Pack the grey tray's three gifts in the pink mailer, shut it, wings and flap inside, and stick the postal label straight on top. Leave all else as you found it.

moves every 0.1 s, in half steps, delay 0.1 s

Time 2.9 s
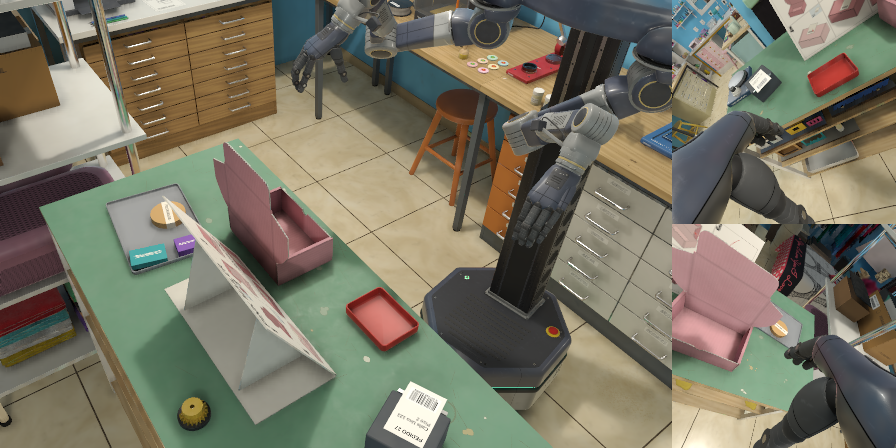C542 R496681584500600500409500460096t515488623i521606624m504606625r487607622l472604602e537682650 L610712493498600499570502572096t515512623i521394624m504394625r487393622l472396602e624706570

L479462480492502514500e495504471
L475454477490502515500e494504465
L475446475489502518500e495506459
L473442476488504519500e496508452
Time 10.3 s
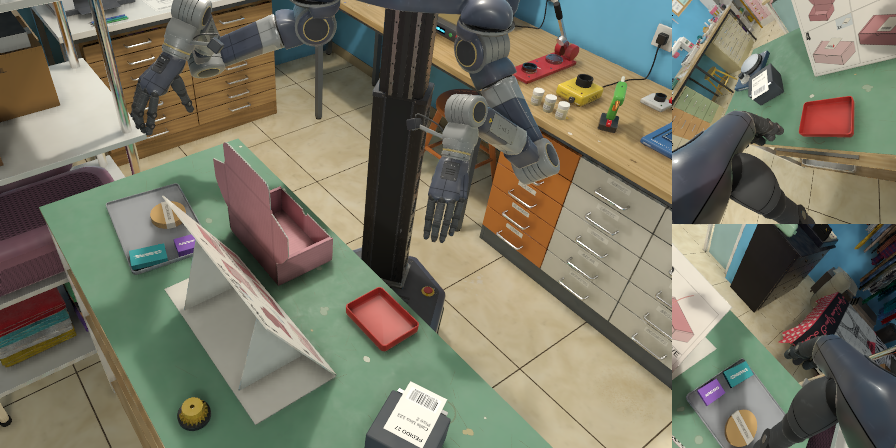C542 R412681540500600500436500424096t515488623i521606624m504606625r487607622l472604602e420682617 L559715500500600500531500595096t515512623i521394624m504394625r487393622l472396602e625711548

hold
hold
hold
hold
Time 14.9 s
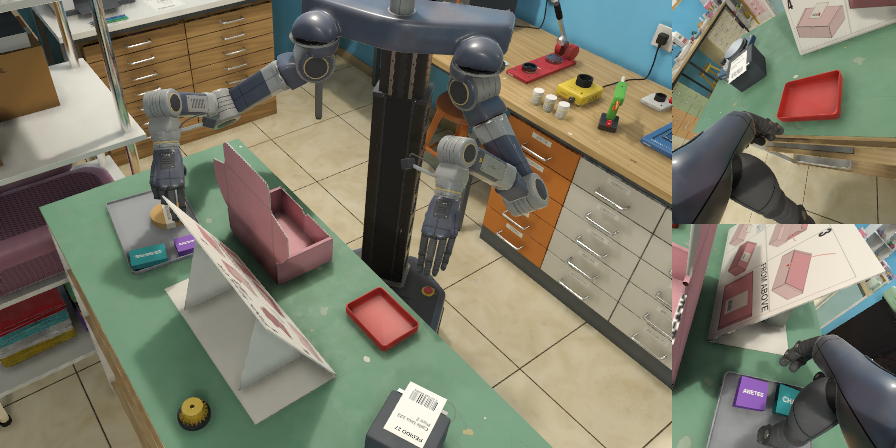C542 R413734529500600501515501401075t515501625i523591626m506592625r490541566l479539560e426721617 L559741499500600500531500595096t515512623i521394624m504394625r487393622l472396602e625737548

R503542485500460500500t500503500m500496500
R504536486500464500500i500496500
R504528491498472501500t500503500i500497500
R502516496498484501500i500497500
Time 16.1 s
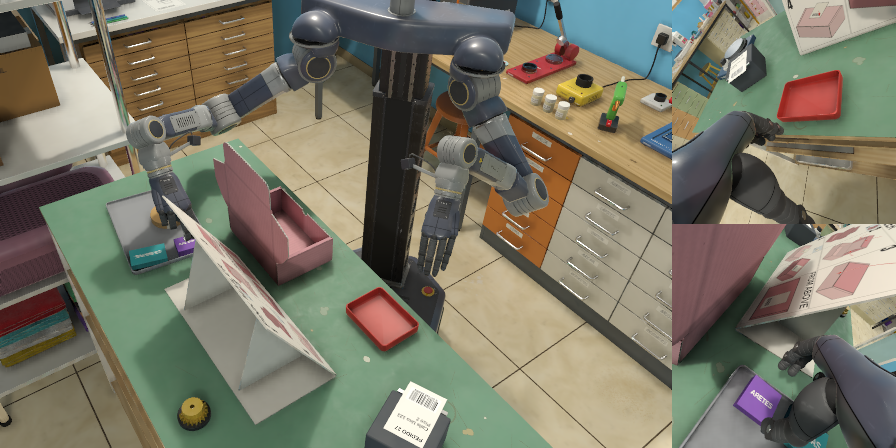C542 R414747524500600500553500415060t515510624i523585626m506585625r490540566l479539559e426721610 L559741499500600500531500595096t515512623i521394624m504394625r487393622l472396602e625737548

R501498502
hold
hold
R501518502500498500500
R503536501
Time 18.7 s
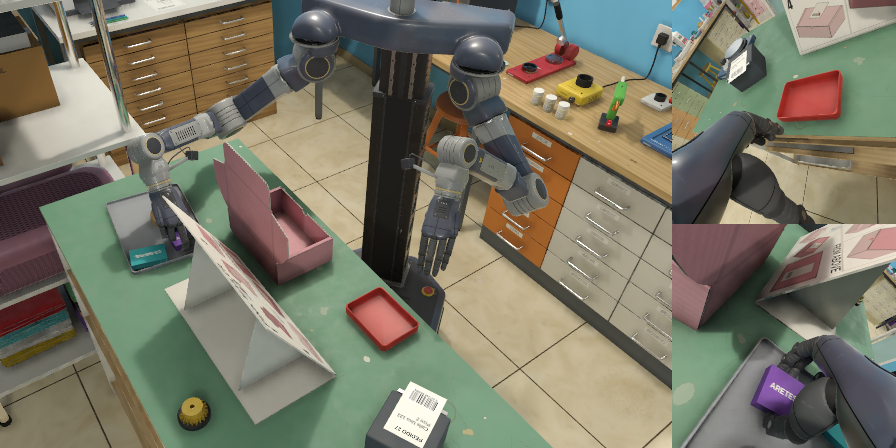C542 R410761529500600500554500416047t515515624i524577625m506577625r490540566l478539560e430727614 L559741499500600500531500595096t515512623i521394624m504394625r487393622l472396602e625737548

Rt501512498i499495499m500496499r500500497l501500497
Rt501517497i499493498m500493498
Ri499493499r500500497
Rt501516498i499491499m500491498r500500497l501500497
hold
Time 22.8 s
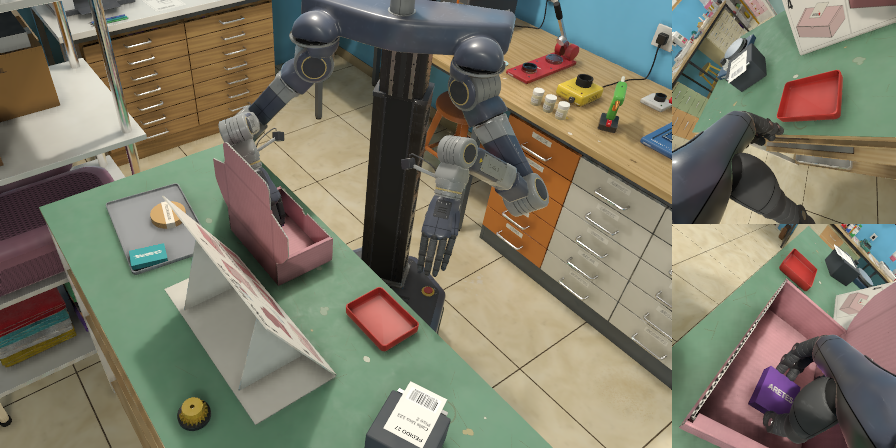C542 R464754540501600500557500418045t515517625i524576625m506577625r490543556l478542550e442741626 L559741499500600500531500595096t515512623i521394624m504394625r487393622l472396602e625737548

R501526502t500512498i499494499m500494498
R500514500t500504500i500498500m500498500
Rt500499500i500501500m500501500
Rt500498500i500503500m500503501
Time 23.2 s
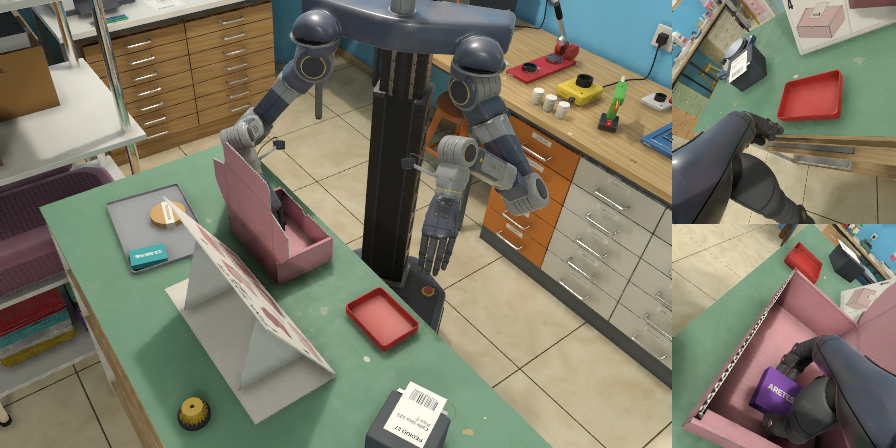C542 R464760540500600499557499418045t515516624i524576625m506576625r490543556l478542550e445743628 L559741500500600500531500595096t515512623i521394624m504394625r487393622l472396602e625737548

Rt500498500i500504500m500504500
Rt500497500i500504500m500505500
Rt500495500i500505500m500506500r500498504l500498504
R502498503l500499503
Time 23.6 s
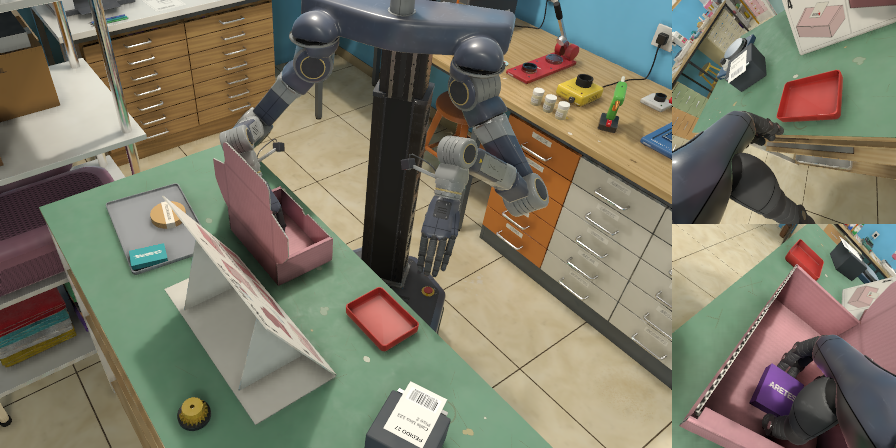C542 R464761540500600500557500418051t515514625i524580625m506580625r490543556l478542550e446743628 L559741499500600500531500595096t515512623i521394624m504394625r487393622l472396602e625737548

Rr500498507l501498505
Rr500500504l501499502
Rr500500504l500500502
Rl500500502
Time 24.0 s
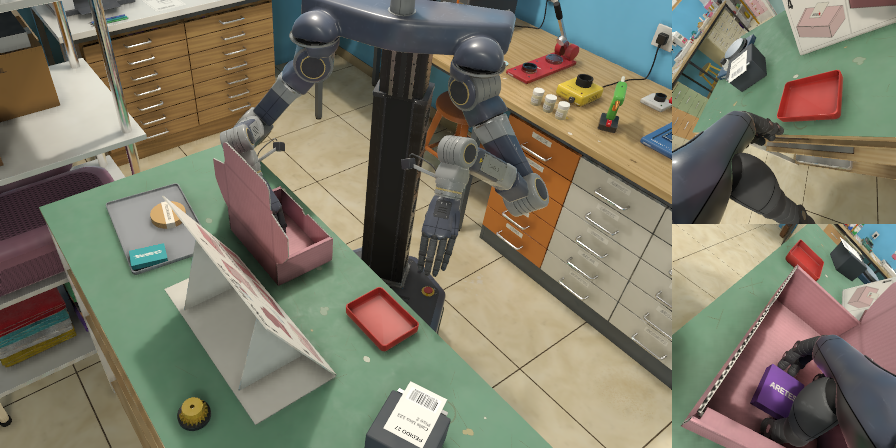C542 R464761540500600500557500418060t515509625i524584625m506585625r490541562l479540556e446744628 L559741499500600500531500595096t515512623i521394624m504394625r487393622l472396602e625737548

Rr500500502
Rr500500502l500500502
Rl500500502
R501494502r500499501
R501474502
R501450502
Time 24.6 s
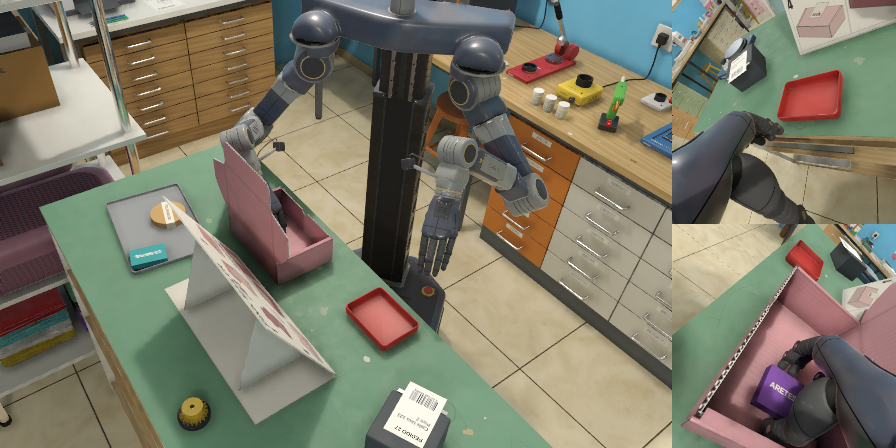C542 R464761540500600500557500418060t515509625i524584625m506585625r490541566l478540559e446743628 L559741499500600500531500595096t515512623i521394624m504394625r487393622l472396602e625737548

R501430502
R498418505t500499500i500502500m500501500
R487422526500502500500
R475434549500506500500t500497500i500503500m500503500e475472521
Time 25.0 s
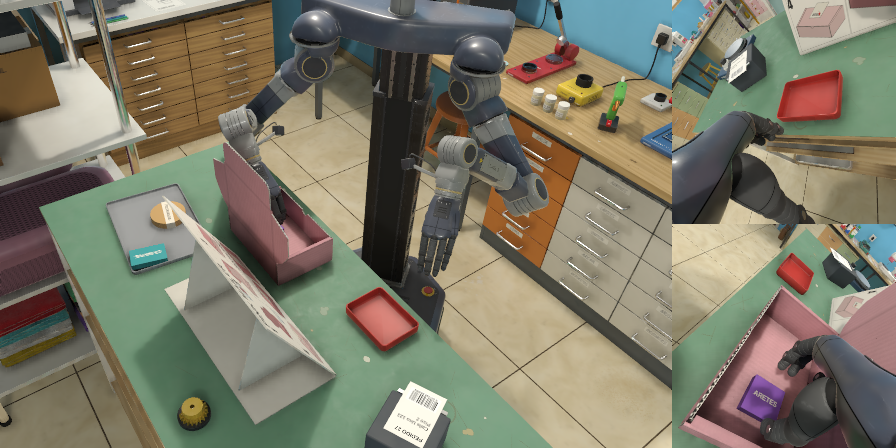C542 R464747540500600500557500418061t515509625i524584625m506585625r490540566l478540559e438738623 L559741499500600500531500595096t515512623i521394624m504394625r487393622l472396602e625737548

R458458579500510500500
R444478601500510500500t500496500i500504500m500504500
R438490606500512500500
R434492602502512499500t500496500i500504500m500504500
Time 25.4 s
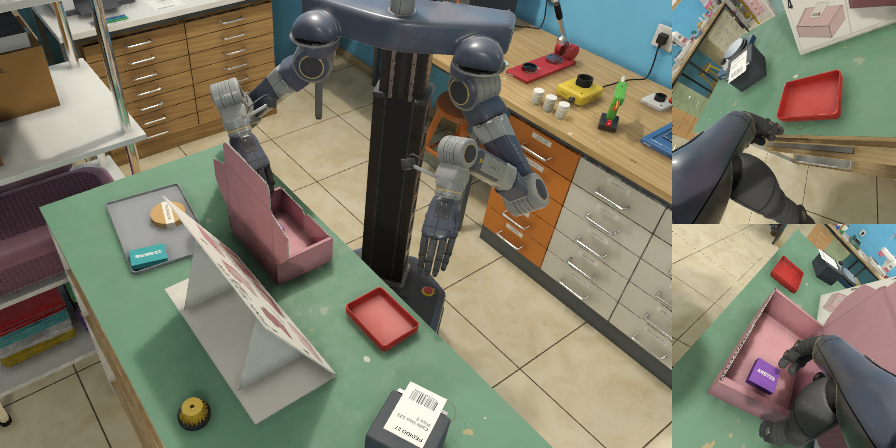C542 R455737556500600499552500415067t515506625i524588625m506588625r490540566l478540559e438736634 L559741499500600500531500595096t515512623i521394624m504394625r487393622l472396602e625737548

R431496585502512499500t500496500i500504500m500504500e527502560
R428498564503512501500t500496500i500504500m500504500
R426502540503510501500t500495500i500504500m500504500
R426504519502508499500t500496500i500504500m500504500
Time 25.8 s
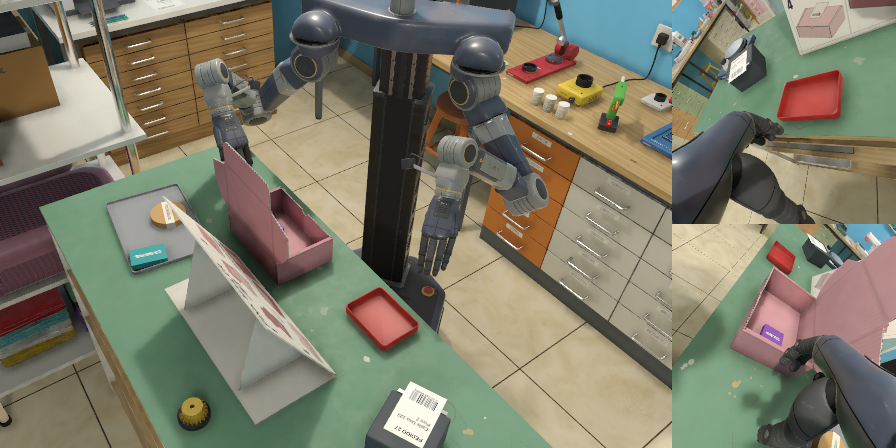C542 R443736573500600499545499411076t515502625i524592625m506592625r490540566l478540559e445737648 L559741499500600500531500595096t515512623i521394624m504394625r487393622l472396602e625737548

R424506500500510500500t500495500i500504500m500505500
R423508482501512502500t500496500i500504500m500504500
R422510464501512502500t500496500i499504500m500504500e465474483
R418510450499514503500t500496500i499504500m500504500e460470474
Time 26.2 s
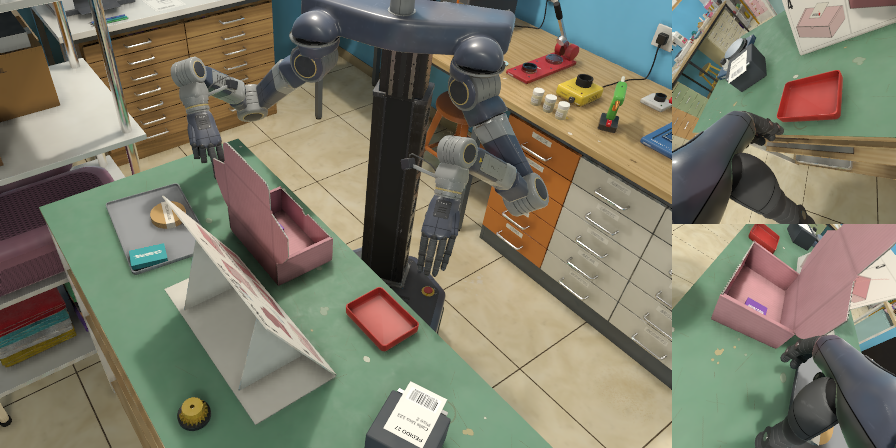C542 R424737575501600500537500407089t515495625i524599625m506599625r490540566l478540559e442734647 L559741499500600500531500595096t515512623i521394624m504394625r487393622l472396602e625737548

R417512435499514503500t500496499i500504500m500505500e458470462
R418514425498516501500t500496499i500503499m500505500e458470450
R425518428500516500500t500497499i500503499m500504500e464472449
R438524439499514503500i500503499e474480455
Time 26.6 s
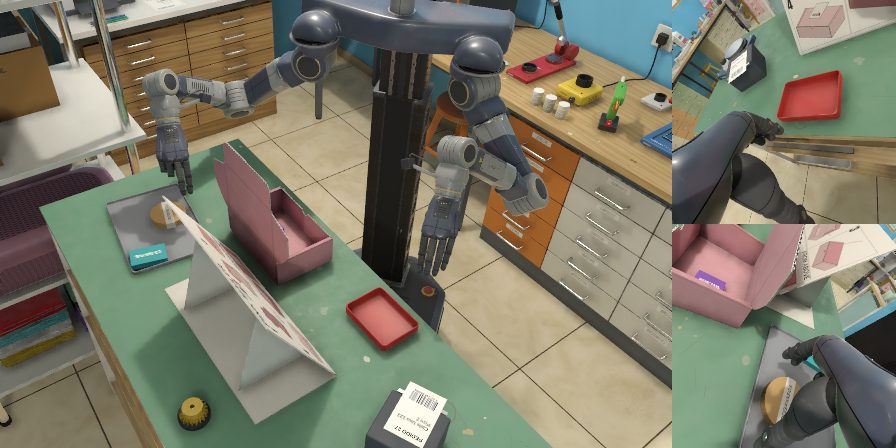C542 R405740561501600500527500404096t515490624i524603625m506604626r490540566l478540559e432727640 L558741499500600500531500595096t515512623i521394624m504394625r487393622l472396602e625737548

R462532462499508503500
R487536485
R499526498
hold
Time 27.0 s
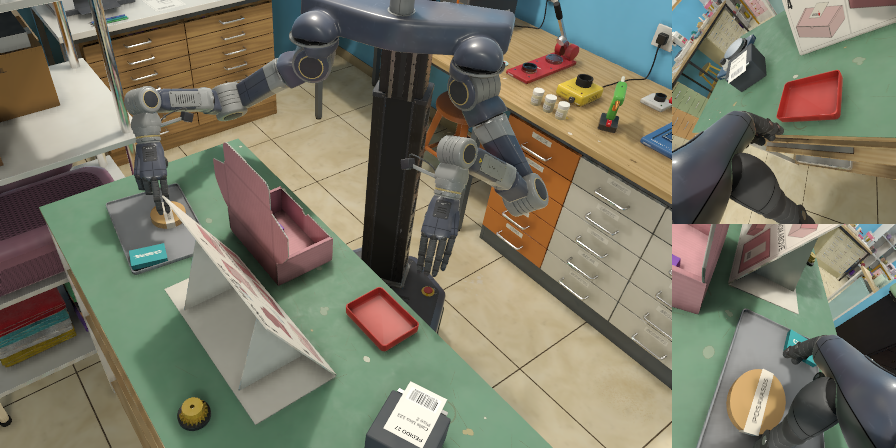C542 R396747552501600501521501402096t515488623i524606624m506606626r490540566l478540559e429725633 L558741499500600500531500595096t515512623i521394624m504394625r487393622l472396602e625737548

hold
hold
R503516501
R503536501
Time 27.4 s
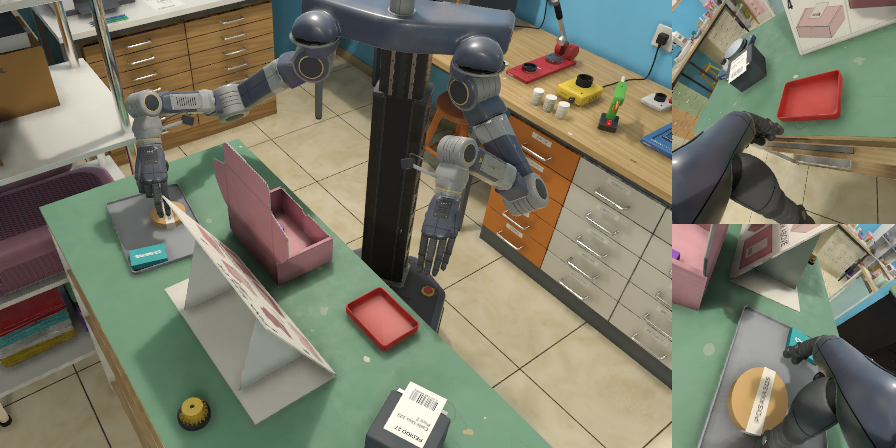C542 R396748552500600500521500402096t515488623i524606624m506606626r490540566l478540559e430726633 L559741499500600500531500595096t515512623i521394624m504394625r487393622l472396602e625737548

R503542501
R502540499
R503536501
R501530502
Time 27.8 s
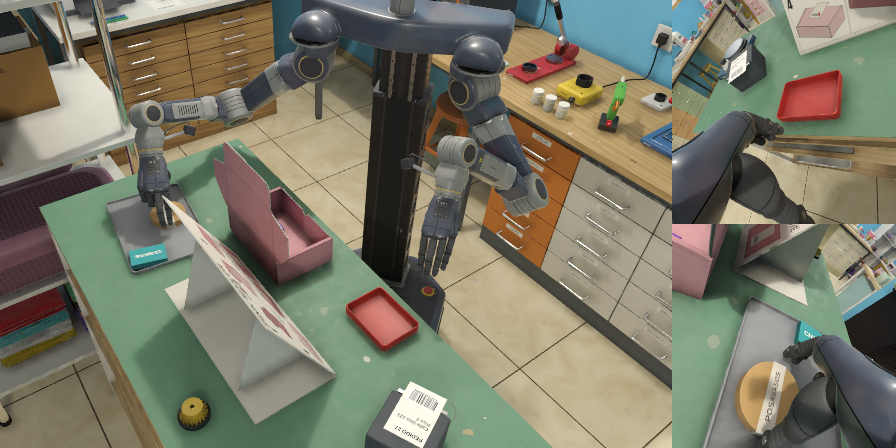C542 R396756552500600500521500402096t515488623i524606624m506606626r490540566l478540559e433730633 L558741499500600500531500595096t515512623i521394624m504394625r487393622l472396602e625737548

R501516502
hold
hold
Rt500508501i500496501m500496500
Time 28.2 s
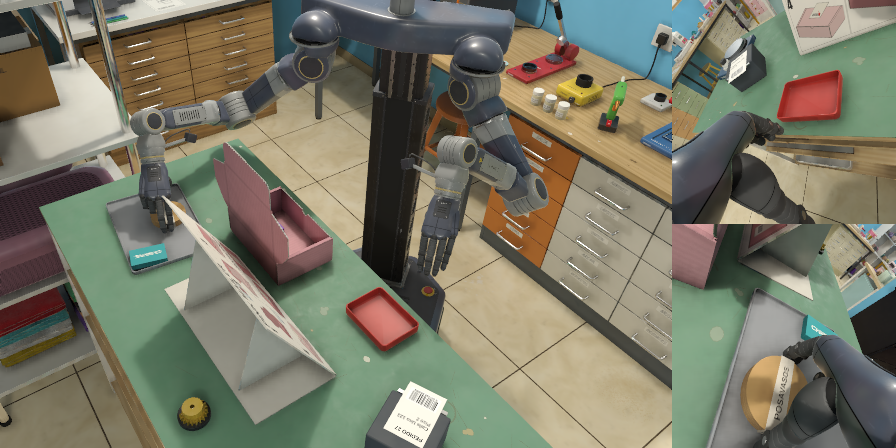C542 R396761552500600500521500402096t515488623i524606624m506606626r490540566l478540559e434732633 L558741499500600500531500595096t515512623i521394624m504394625r487393622l472396602e625737548

Rt500509501i500495501m500495500
Rt500508501i500494501
Rt500506500i500495500m500496500
Rt500501500i500497500m500496500
Ri500501500m500495500
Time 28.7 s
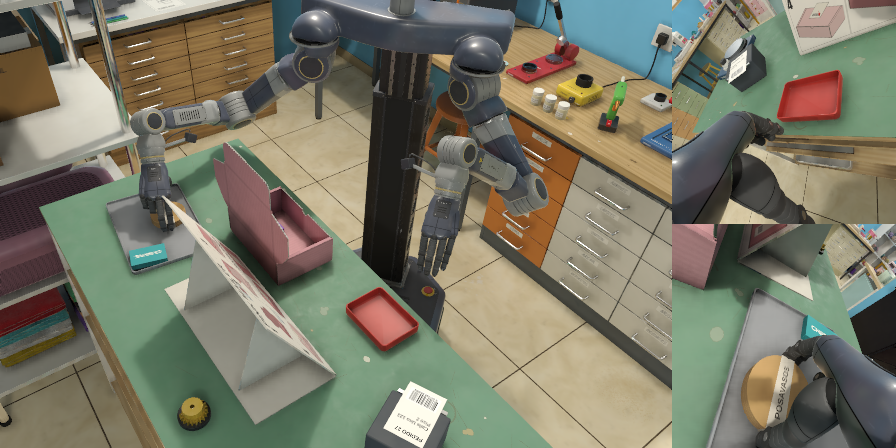C542 R396761552500600500521500402088t515497624i524599625m506601625r490540566l478540559e434732633 L558741499500600500531500595096t515512623i521394624m504394625r487393622l472396602e625737548

Rm500495500
Rt500503501i500498501m501500500
Rt500510501i500494501m500498500r500500499l501500500
Rt500517501i500492501m500495500r500500497l501500498
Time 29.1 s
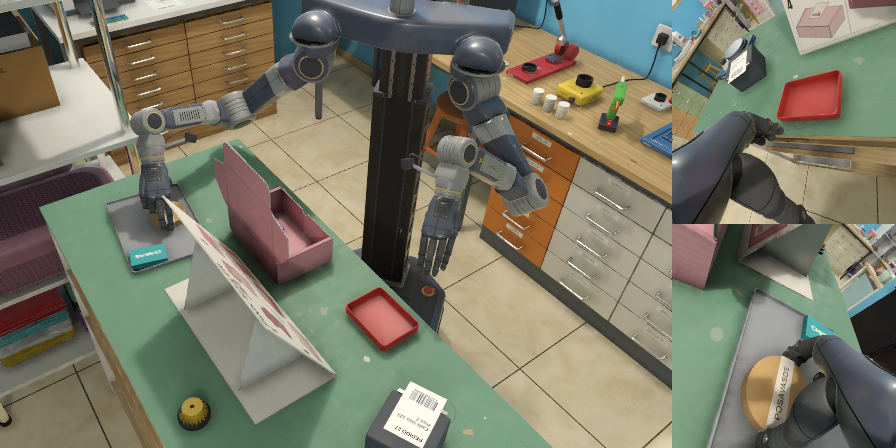C542 R396761552500600500521500402088t515496624i524600626m506598625r490540566l478540559e434732633 L558741499500600500531500595096t515512623i521394624m504394625r487393622l472396602e625737548

Rt500519501i499491501m500492500
Rr500500497l501500497
Rt501517501i499490501m500491500r500500497
Rr500500497l500500498
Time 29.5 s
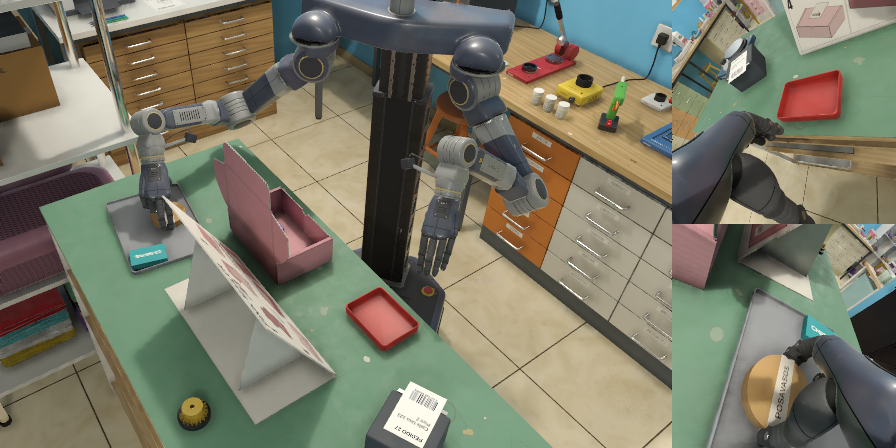C542 R396761552500600500521500402084t515499624i524598625m506598625r490540563l479540557e434732633 L558741499500600500531500595096t515512623i521394624m504394625r487393622l472396602e625737548

Rr500500497l500500498
R501494502
R501476502i500491502r500501497l500501498
R505454504e485480506
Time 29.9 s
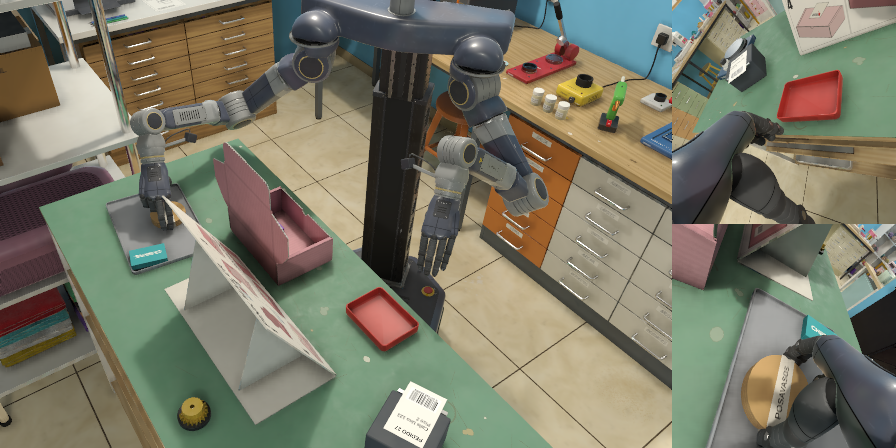C542 R396761552500600500521500402084t515499624i524598625m506597625r491540560l479540554e434732633 L558741499500600500531500595096t515512623i521394624m504394625r487393622l472396602e625737548

R517440513500502500500
R531438531i499491501r499501499l500501498
R554444554500502500500
R575452572500504500500
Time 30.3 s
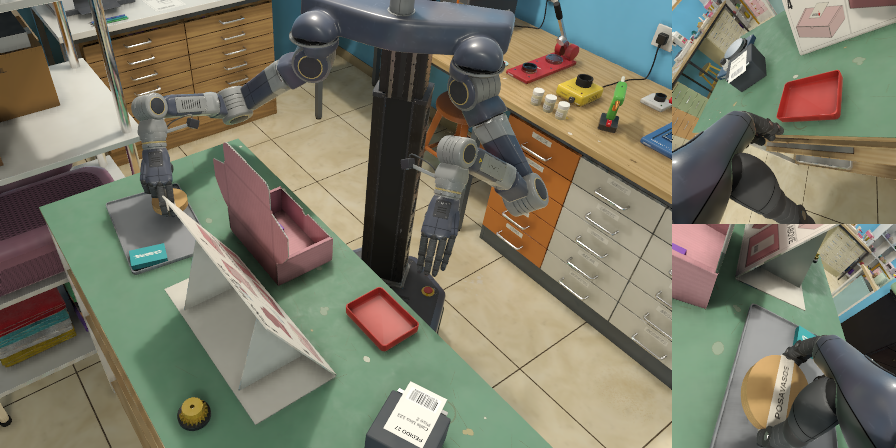C542 R399750555500600500520500402084t515499624i524598626m506597625r490541557l479541552e433729636 L558741499500600500531500595096t515512623i521394624m504394625r487393622l472396602e625737548

R590458578500506500500r500501499e547528554
R598460575e549526550
R606462564501502497500e547526538
R614466546501502497500e541526523
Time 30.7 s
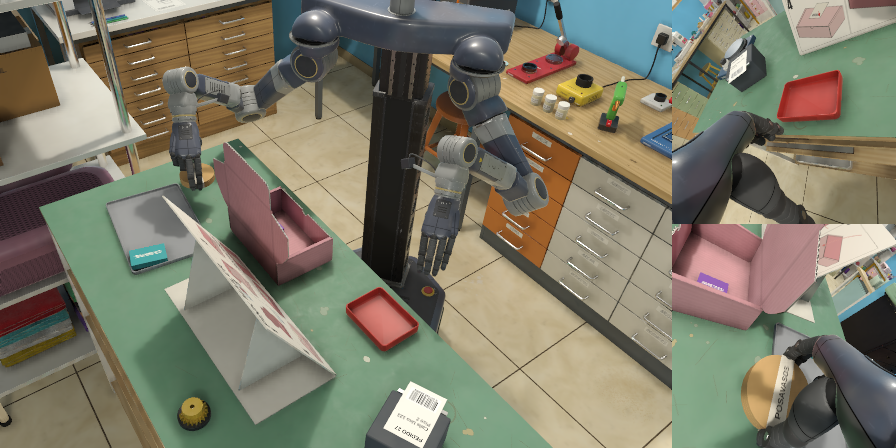C542 R417740570499600500517500401084t515499624i524598625m506597625r490542556l478542551e442735647 L559741499500600500531500595096t515512623i521394624m504394625r487393622l472396602e625736548

R618476509502504499500e523520501
R618484472e502512478
R608492439501502497500e478502457
R593500417501504497500
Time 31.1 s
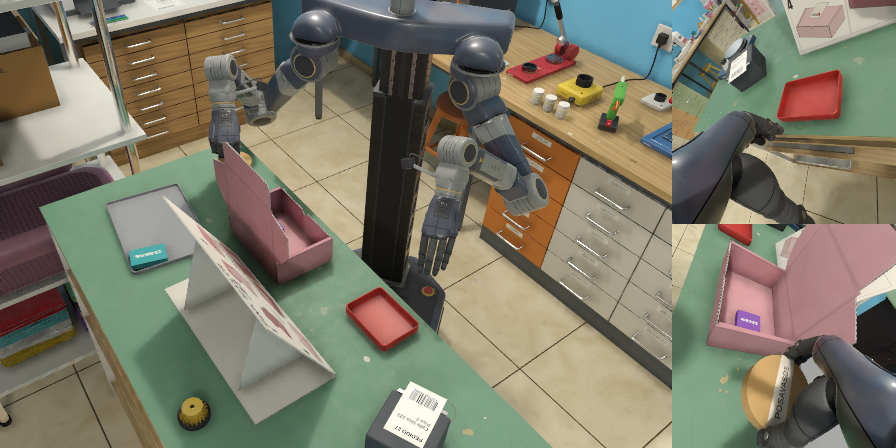C542 R439735574499600500514500401084t515499624i524598625m506597625r490542556l478542551e448739648 L559741499500600500531500595096t515512623i521394624m504394625r487393622l472396602e625737548

R583504407
R579504400499502498500
R574506396497504499500
R571506395
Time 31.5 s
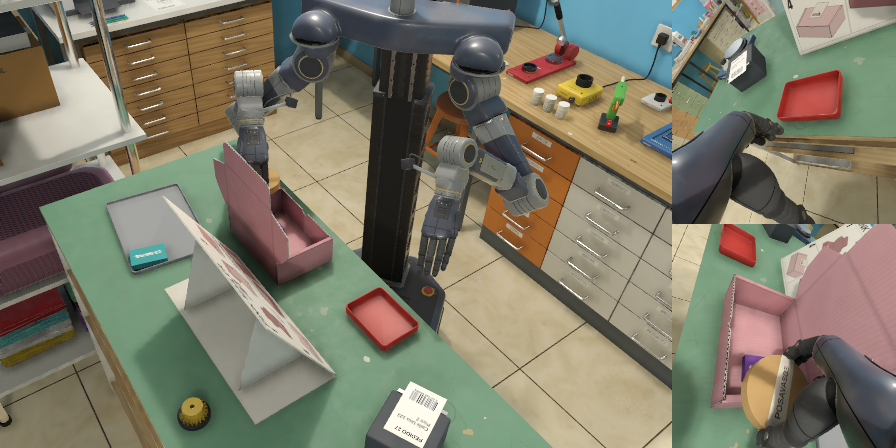C542 R460735553500600501512501401084t515499624i524598625m506597625r490542556l478542551e438737631 L559741499500600500531500595096t515512623i521394624m504394625r487393622l472396602e625737548

R569506399498504501500e482472388
R562508407e495474397
R544514431497502499500e505488433
R526518460
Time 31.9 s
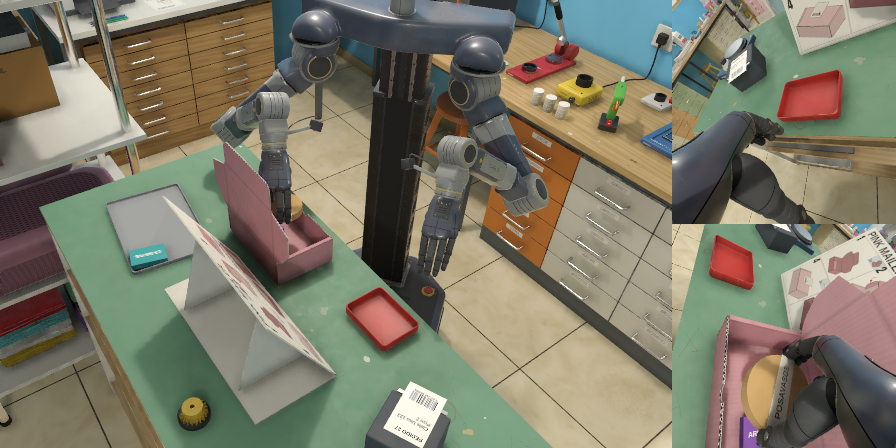C542 R474736533500600501510501400084t515499624i524598625m506597625r490542556l478542551e434731607 L559741499500600500531500595096t515512623i521394624m504394625r487393622l472396602e625737548

R512512484
hold
R498500501
R498500501
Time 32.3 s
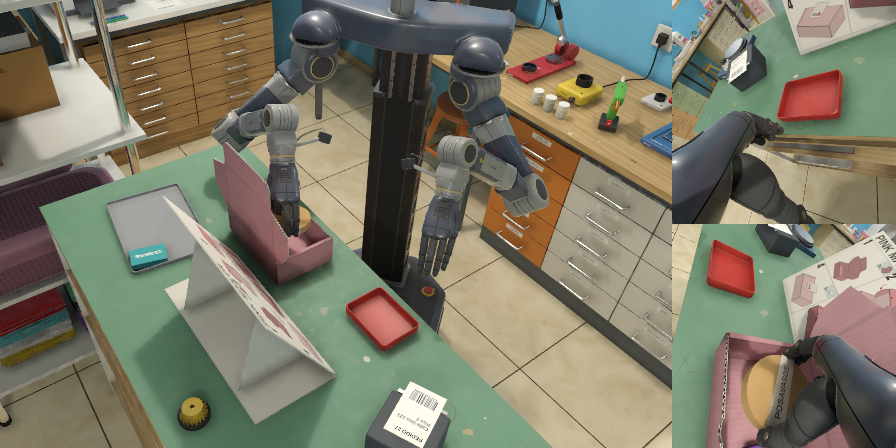C542 R479739525500600500509500400084t515499624i524598625m506597625r490542556l478542551e435731602 L559741499500600500531500595096t515512623i521394624m504394625r487393622l472396602e625737548

hold
hold
hold
R499500503
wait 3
R501518502
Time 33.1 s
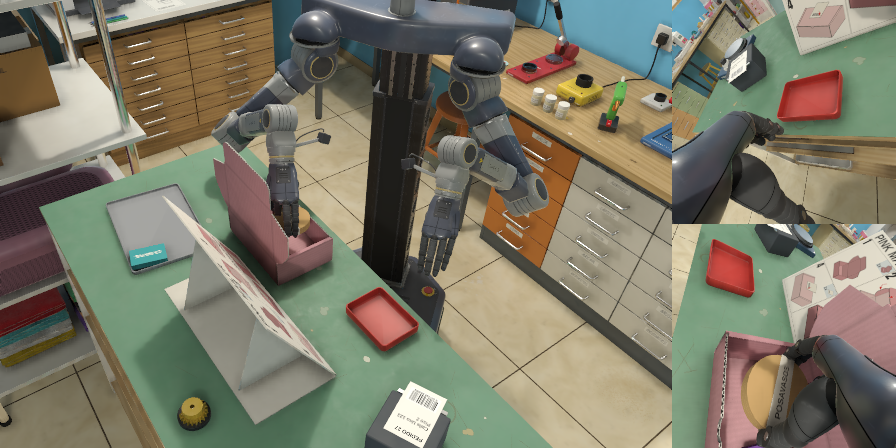C542 R478740525500600500509500400084t515499624i524598625m506597625r490542556l478542551e435731603 L559741499500600500531500595096t515512623i521394624m504394625r487393622l472396602e625737548

R500542500
R500560500
R501568502
R501560502e522526534
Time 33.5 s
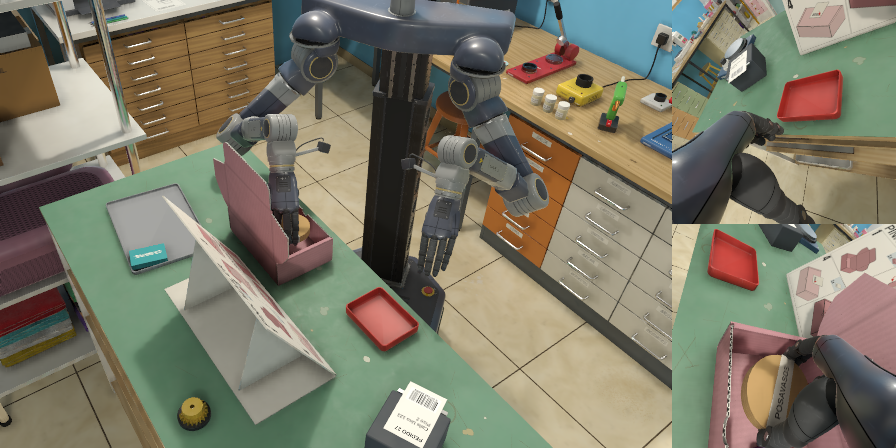C542 R478748525500600500509500400084t515499624i524598625m506597625r490542556l478542551e439736607 L559741499500600500531500595096t515512623i521394624m504394625r487393622l472396602e625737548

R501546502t502517501m499492501r500501499e515516526
R501536502
R501528502t501513501i500493501m499494500r500501500
R499514503t500504501i500498501m500498500r500499500
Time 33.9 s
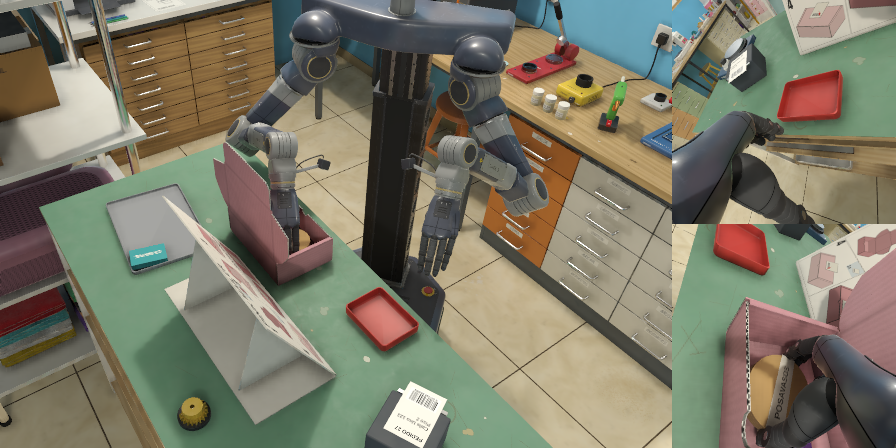C542 R479759525500600500509500400084t516499624i523598625m506597626r490543556l478542551e443741613 L559741499500600500531500595096t515512623i521394624m504394625r487393622l472396602e625737548

Rt499499500i500501500m501501499
Rt499498500i500502500m501502500
R501500502t499497500i500503500m500503500
Rt499496500i500504500m500504500
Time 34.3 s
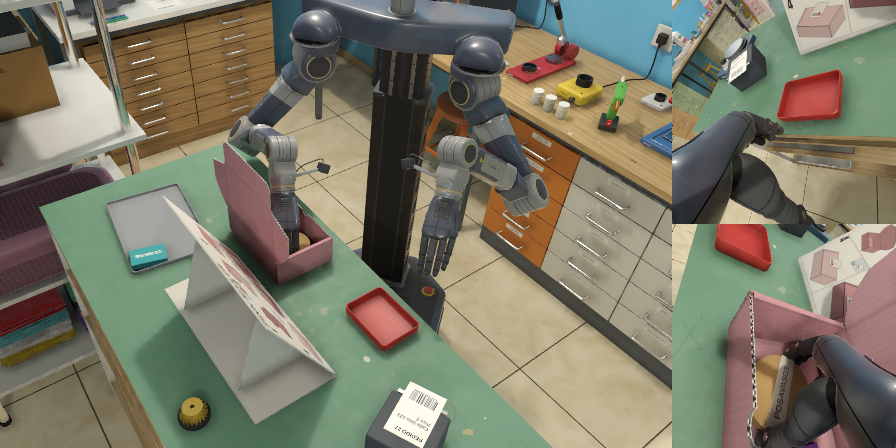C542 R478761525500600500509500400088t516497624i524600625m506599625r490542556l478542551e444742615 L559741499500600500531500595096t515512623i521394624m504394625r487393622l472396602e625737548

Rt500492499i500505499m500507500r500498503l500499504
Rr500499506l500499503
Rr500499504l501498506
Rr500500502l500500503
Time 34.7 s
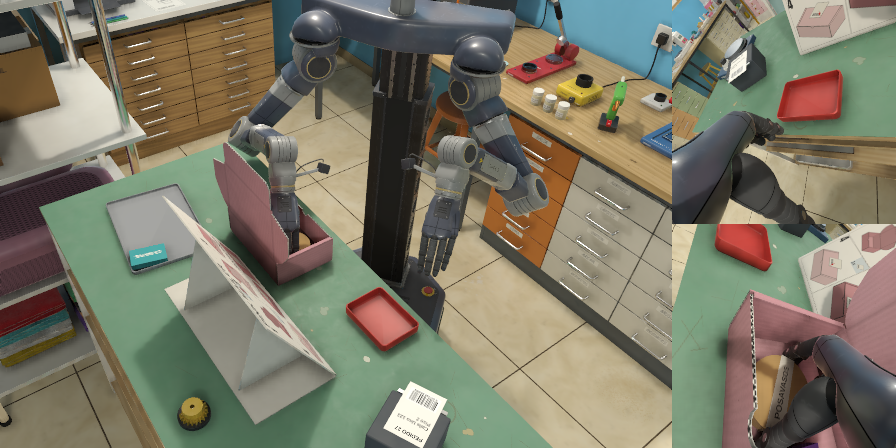C542 R478761525500600500509500400096t515489623i524605624m506606626r490540559l478541554e444742615 L559741499500600500531500595096t515512623i521394624m504394625r487393622l472396602e625737548

Rr500501504l500500503
Rl500500502
hold
Rr500500502
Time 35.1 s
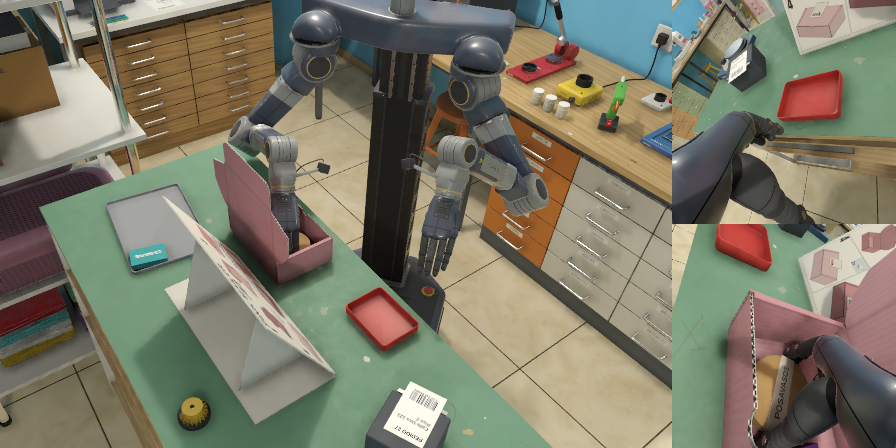C542 R478761525500600500509500400096t515488623i524606624m506606626r490541564l478540558e444742615 L559741499500600500531500595096t515512623i521394624m504394625r487393622l472396602e625737548

Rl500500501
Rr500499501
Rl501499501
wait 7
R501474502
R501448502
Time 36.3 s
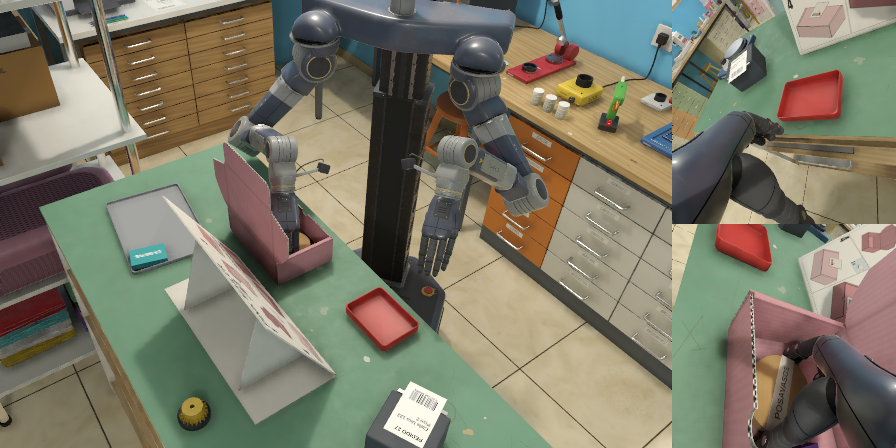C542 R478761525500600500509500400096t515488623i524606624m506606626r490540566l479539560e444742615 L559741499500600500531500595096t515512623i521394624m504394625r487393622l472396602e625737548

R499428503
R498418505i500499500m500499500e465458455
R488422523500498500500
R474434547500496500500t500502501i500499501m500498500
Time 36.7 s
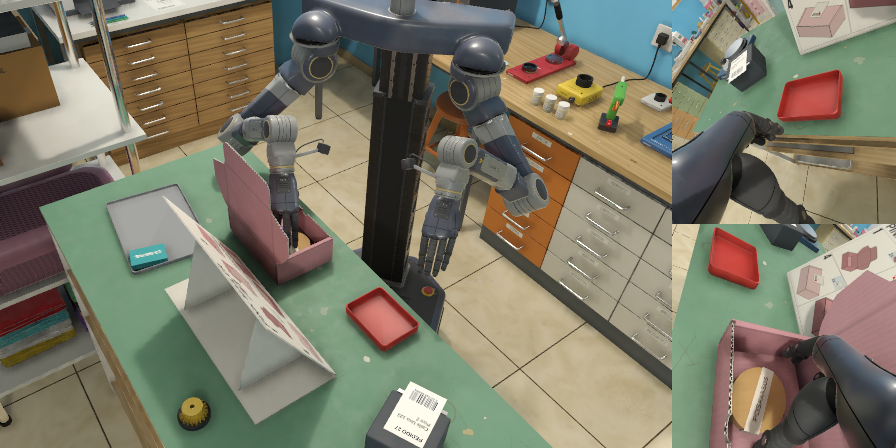C542 R478745525500600500509500400096t515488623i524605624m506606625r490540566l479539560e438736607 L559741499500600500531500595096t515512623i521394624m504394625r487393622l472396602e625737548

R455458579500494500500
R442482600502494499500i500498501m500498500
R436492610502492499500
R434494611500492500500t500502501i500498500m500497500e532520617
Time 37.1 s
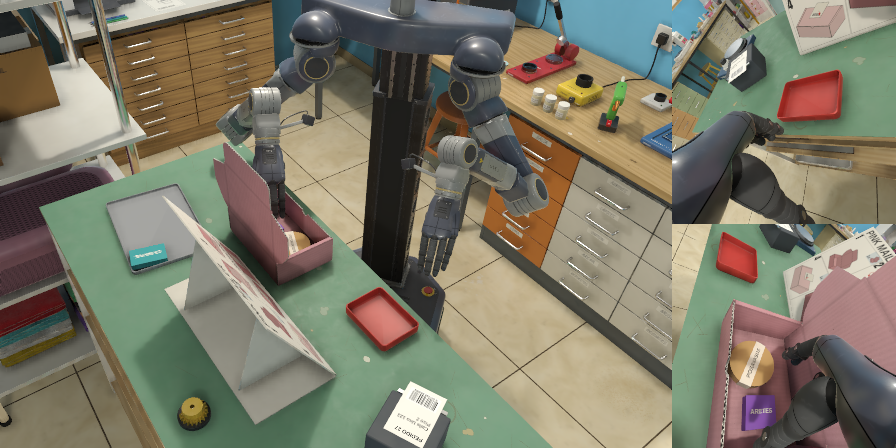C542 R468737543500600500513500401096t515490624i524603625m506604625r490540566l479539560e436735619 L559741499500600500531500595096t515512623i521394624m504394625r487393622l472396602e625737548

R432494608501492502500t500506501m500498500
R429496602503492501500t500503501i500498500m500497500
R421498596502492499500t500504501
R409500586502492499500t500508501i500496501m500496500r500500498l500501498
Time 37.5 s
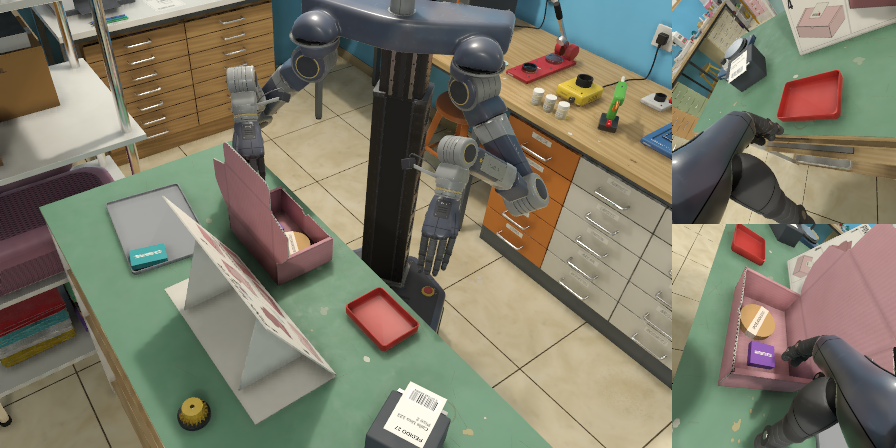C542 R455736563499600499518499402092t515494625i524601625m506602625r490540566l479539560e445740642 L559741499500600500531500595096t515512623i521394624m504394625r487393622l472396602e625737548

R397504566502492499500t500499500i500499500m500499500r499500500l500501500
R387508539502492499500t500502500i500497500m500497500r500500499l500500499e484474525
R383512500501492502500t500498499m500497500r500500501l500500501e458462503
R388514465501494502500i500496500m500495500e442460480
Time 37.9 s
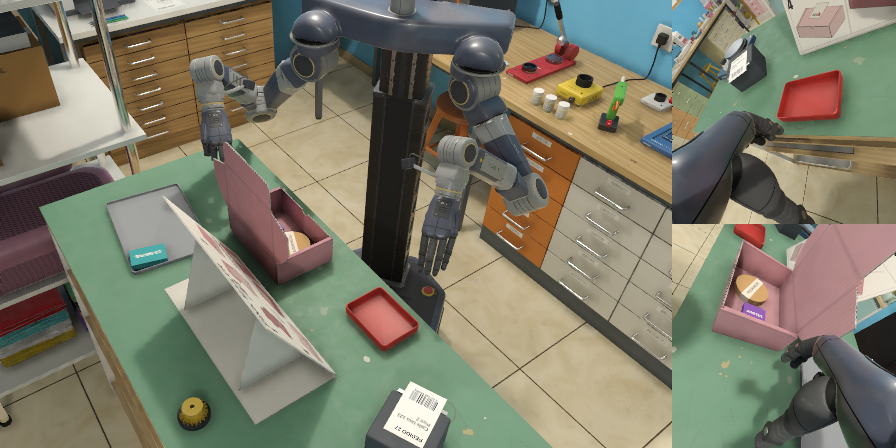C542 R430737577501600500525500403086t515496625i523597626m506598625r490540565l479539559e448738651 L559741499500600500531500595096t515512623i521394624m504394625r487393622l472396602e625737548

R404512433501496502500i500496500m500496500l500500501e434458457
R419508410501496502500t500501499m500496500e433458439
R434506397498496501500t500503500i500497500e440458426
R446504388498496501500t500504500i500497500m500497500e446456418
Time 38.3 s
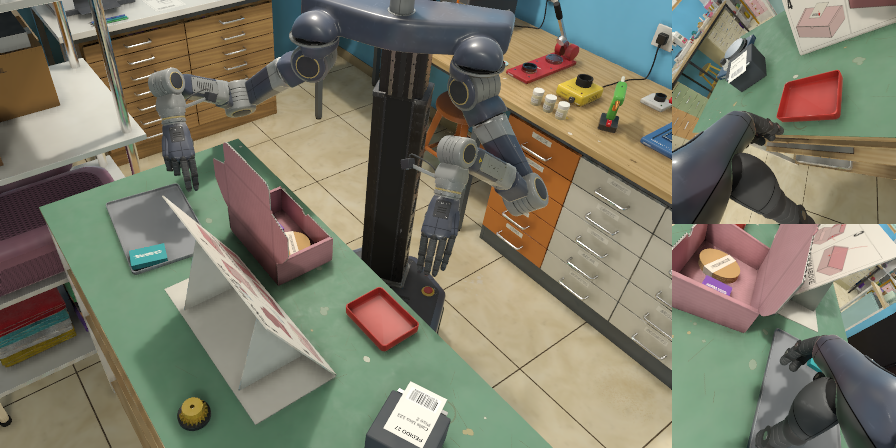C542 R411739564501600501529500404081t515497625i523593626m506593625r490540566l479539560e434728643 L558741499500600500531500595096t515512623i521394624m504394625r487393622l472396602e625737548

R454502383t499504500e454454411
R461500382499498503500i500498500m500497500
R462500381499496503500t500503500
R463502383t500501500
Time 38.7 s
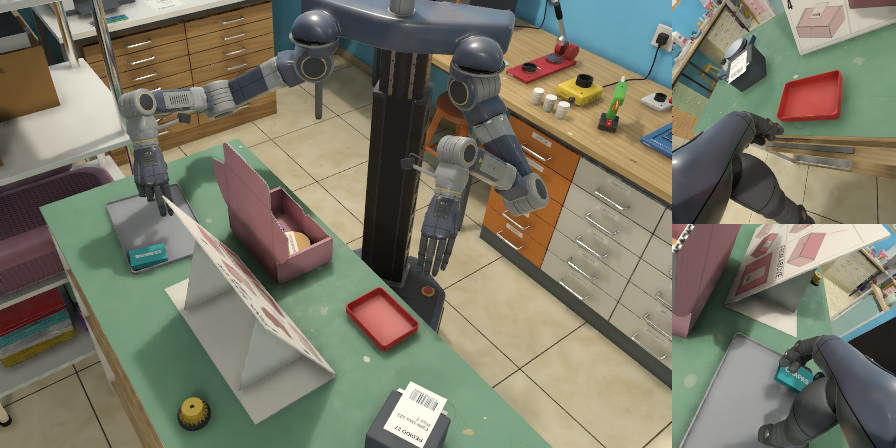C542 R399740537501600501532500405072t515503625i523590626m506589625r490540566l479539560e424718624 L558741499500600500531500595096t515512623i521394624m504394625r487393622l472396602e625737548

R468506392499498503500t500506500i500497500m500496500r500500498l500500499
R474512409498498504500t500499500i500501500m500499500r499500500l501500500
R484526444t500505500i500498500m500497500r500500499l500500499
R494536478t500500499i500499500m500501500r500500501l500500501
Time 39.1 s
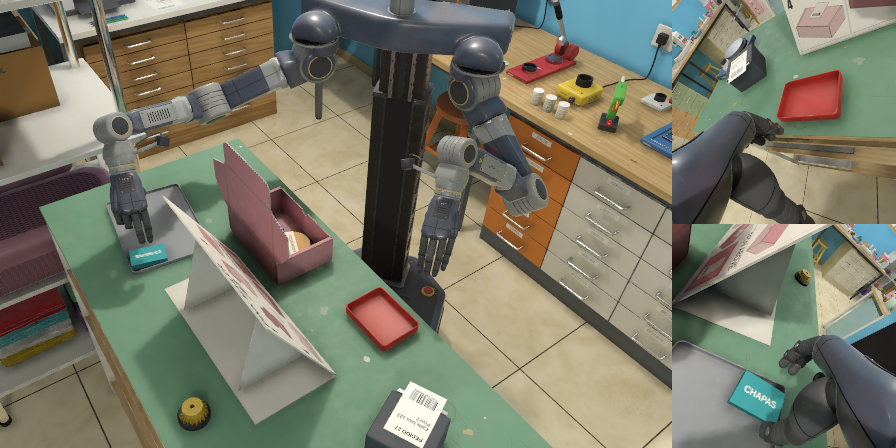C542 R392742515501600500534500406068t515505625i523589626m506587625r490540565l479539559e422708601 L558741499500600500531500595096t515512623i521394624m504394625r487393622l472396602e625737548

R501526497t500504500i500498500m500498500l501500500
R501510502500500500500t500499500i501500500m500502500l500500501
hold
R503498501t500498500
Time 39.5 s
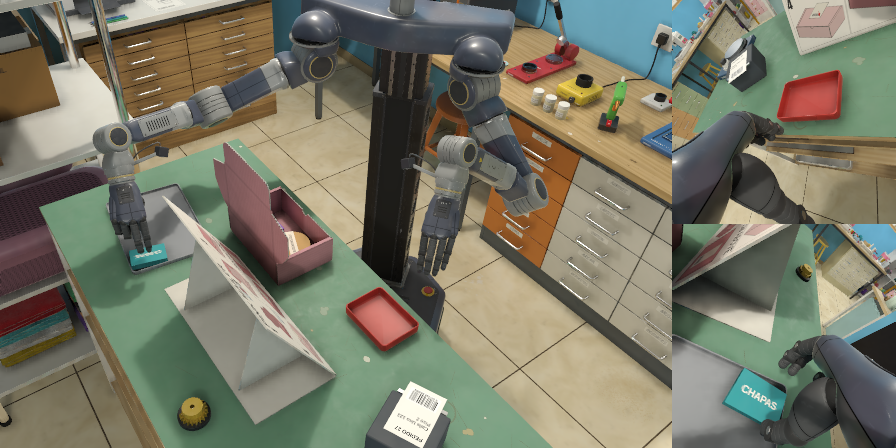C542 R391747514500600500534500406065t515507625i524587626m506587625r490540566l479539560e423708598 L559741500500600500531500595096t515512623i521394624m504394625r487393622l472396602e625737548

R503502501
R504518502i499500500e499502503
R504532502l501500500
R502540503
